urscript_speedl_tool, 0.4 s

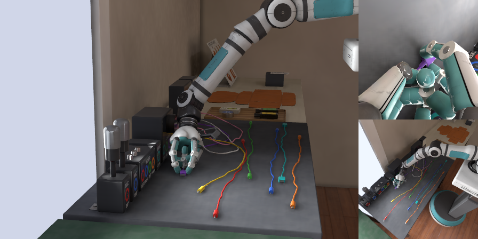R 13 517 1622, -9 71 -70, -97 -22 -9, 27, tips 0 21 117, 20 -10 146, 10 19 146, 18 -12 97, 23 8 74. Base. Camera 519, 0 21 98, 100 0 0

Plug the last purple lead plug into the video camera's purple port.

speedl(in_tool([0.039, -0.031, -0.053, -0.18, -0.06, 0.21]), a=5)
rq_move(212)
set_thumb([0.000, 0.000, 0.000])
set_index([0.000, 0.000, 0.000])
set_middle([0.000, 0.000, 0.000])
set_ring([0.000, 0.000, 0.000])
set_little([0.000, 0.000, 0.000])
set_base([0.000, 0.000, 0.000])
